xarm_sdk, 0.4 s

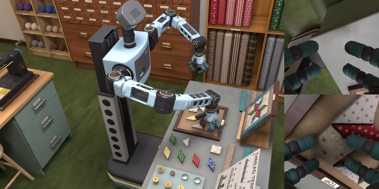R 515 -66 17, 0 0 -100, -71 70 0, 34, tips 19 -25 110, 19 25 110, -19 26 110, -19 -25 110. L 349 341 85, 0 0 -100, 92 -39 0, 30, tips 19 23 109, 19 -23 109, -19 -23 109, -19 24 110. Base. Camera 704 -1212 1250, -35 68 -64, 92 38 -10
right.set_servo_cartesian([515.0, -66.3, 17.5, -179.9, -0.2, -134.6])
right.set_gripper_position(261)
right.move_thumb(18.6, -25.4, 110.0)
right.move_index(18.6, 25.2, 110.1)
right.move_middle(-18.6, 25.7, 110.2)
right.move_ring(-18.6, -25.3, 110.0)
left.set_servo_cartesian([349.4, 341.2, 85.1, -179.9, 0.1, 67.3])
left.set_gripper_position(228)
left.move_thumb(18.5, 22.9, 108.9)
left.move_index(18.6, -23.2, 109.4)
left.move_middle(-18.6, -23.0, 109.5)
left.move_ring(-18.6, 23.6, 109.6)
base.move(0.0, 0.0, 0.0)

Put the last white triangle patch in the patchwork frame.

right.set_servo_cartesian([503.3, -83.2, 44.6, -179.8, -0.2, -128.4])
right.set_gripper_position(264)
right.move_thumb(18.6, -25.1, 110.3)
right.move_index(18.6, 25.5, 110.3)
right.move_middle(-18.6, 26.0, 110.3)
right.move_ring(-18.6, -25.6, 110.1)
left.set_servo_cartesian([349.4, 341.2, 85.1, -179.9, 0.0, 67.3])
left.set_gripper_position(229)
left.move_thumb(18.5, 23.4, 108.7)
left.move_index(18.6, -23.6, 109.3)
left.move_middle(-18.6, -23.1, 109.4)
left.move_ring(-18.6, 23.7, 109.5)
base.move(-0.1, -0.1, 0.0)
